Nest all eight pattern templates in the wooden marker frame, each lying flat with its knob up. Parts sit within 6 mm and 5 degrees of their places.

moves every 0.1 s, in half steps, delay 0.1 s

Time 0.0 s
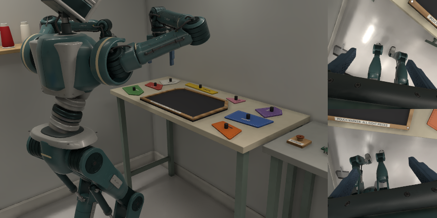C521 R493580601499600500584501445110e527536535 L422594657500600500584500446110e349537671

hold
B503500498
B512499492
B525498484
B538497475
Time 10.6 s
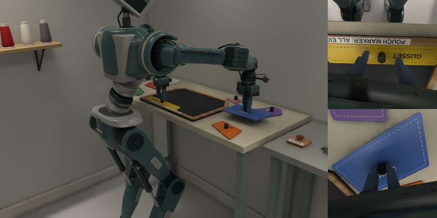C521 R588635592499600500537500407017e561558527 L490638655499600500457500590066e468554722

R413484581500502500500 L493462561500510500500
R403494590500504500500 L490474589500516500500
R401498596 L487488609500520500500e382480546
R401498598 L485496622500522500500e374488537
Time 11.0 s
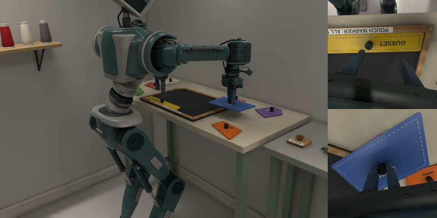C521 R570632609500600499535500406017e568557540 L488631670500600500465500594075e449549731

R401500596499504502500 L486498626500524500500e379496523
R400500594 L485500628502524501500
R401498596502504501500e511496626 L486500626502524501500
R401498596502504501500e501494631 L486500626502524501500
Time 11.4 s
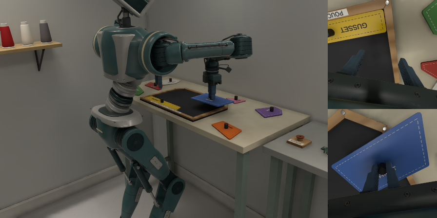C521 R550632629499600499533499406017e573556565 L485631696499600500481500598075e424550734

R401498596502504501500e490500634 L486500626502524501500
R399498595e477504634 L485500628503526499500
R399500595502502501500e463508633 L484504625500524500500
R399500595500504500500e451510629 L486510620500524500500
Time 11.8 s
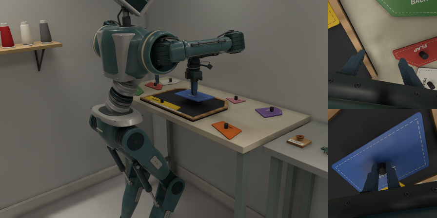C521 R529632649499600500531500405017e568556593 L482631722500600500498500600075e411552734

R402502594500504500500e444512619 L490514608502522501500
R409508586e439516604 L490520587503518499500e491522501
R419518574502502501500e440520588 L492522563503512499500e499522502
R439522558 L494520538502508501500
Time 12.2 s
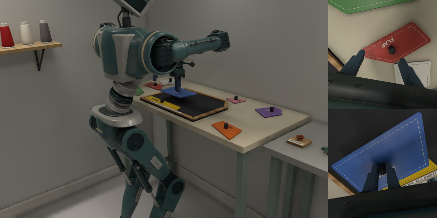C521 R510633668499600499529500404017e556560616 L479635742500600500511500599075e409556734

R460522539502502501500 L501512517
R481520519 L501508504
R494514506 L500502500500500500500
R500508500
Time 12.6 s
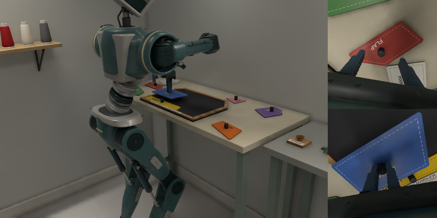C521 R502637675499600500528500404017e550563622 L479637746499600500514500599075e410556734

hold
R502500501
hold
L500504500500500500460
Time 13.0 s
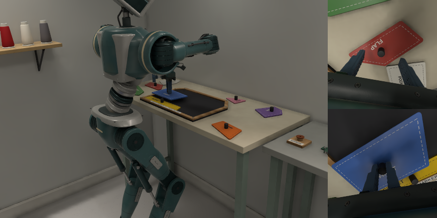C521 R502638675499600500528500404017e550563622 L479637746499600500514500599075e410556734

R502508501 L499516497500500500460
R504516501 L497530495500500500460
R504520501 L497538497500500500460
R500518500 L498536499498500499460
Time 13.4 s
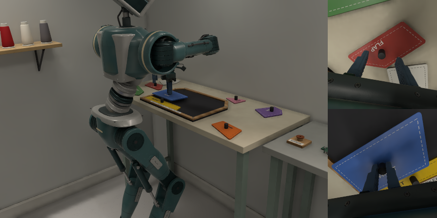C521 R503640676499600500528500404017e550564622 L479641745499600500514500599050e411558734

R496514499 L500524500498500499465
R494510500 L501510498500500500500
R496506501
hold
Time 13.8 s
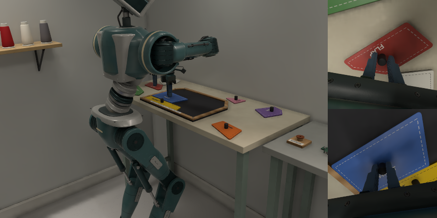C521 R502643676499600500528500404017e550566622 L478645745499600500514500599018e412559734

R500500500
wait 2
R500500500500500500540 L500490500
R500498500500500500540 L500476500
R500490500500500500540 L504460495
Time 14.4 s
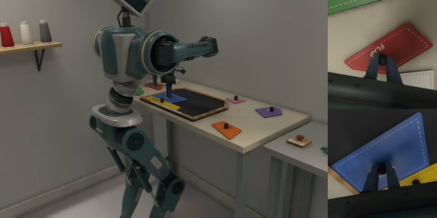C521 R502644676499600500528500404024e550566622 L478644745499600500514500599017e411558734

R501480498500500500540 L511450487
R504468493500500500538 L525448470
R509460484 L541454452500502500500
R520458464 L558468431500504500500e555478505
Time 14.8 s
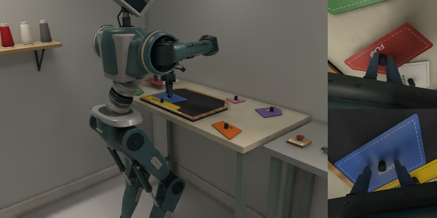C521 R502639675499600500528500404060e551562621 L482634741500600500514500599017e412555734

R532462441500498500500 L570484414e574476505
R546476416 L580494404500504500500
R557488397500498500500 L582496403
R563496384498496499500 L581500400498504499500
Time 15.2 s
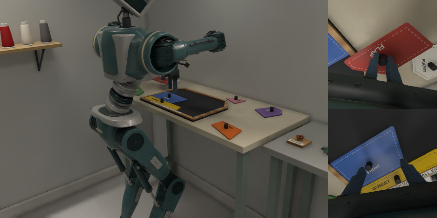C521 R510632661499600501529501404076e562557606 L497631723499600500517500599017e430552735

R565500380 L581500400
R566502381498496499500e544486367 L583500401500504500500e611494475
R567502379e533486355 L583498401e610494467
R565500378497496501500e519490344 L583498401500504500500e606498459
